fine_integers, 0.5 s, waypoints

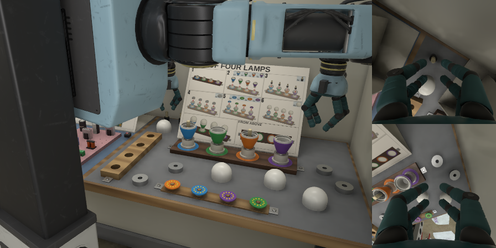R 495 -370 171, 0 0 -100, -18 -98 0, 20, tips 19 -18 131, 19 18 131, -19 18 131, -19 -18 131. L 583 223 80, 12 11 -99, 70 -71 0, 25, tips 19 21 131, 19 -21 131, -19 -21 131, -19 21 131. Base. Camera -336 -492 469, 77 52 -38, 56 -83 1
49498,-37018,17139,-31271,2855,-5,2005,1878,-1800,13082,1857,1826,13087,-1857,1777,13097,-1857,-1798,13102,58277,22291,7954,-28455,-11689,-2304,2542,1856,2058,13072,1857,-2104,13065,-1857,-2143,13055,-1857,2082,13070,0,0,0

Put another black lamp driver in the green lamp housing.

49468,-36972,17171,-31276,2855,-2,1976,1879,-1810,13039,1857,1835,13075,-1857,1721,13095,-1857,-1807,13097,57776,22083,4725,-28454,-11689,-2301,2549,1856,2063,13069,1857,-2110,13059,-1857,-2151,13049,-1857,2091,13065,-20,19,1
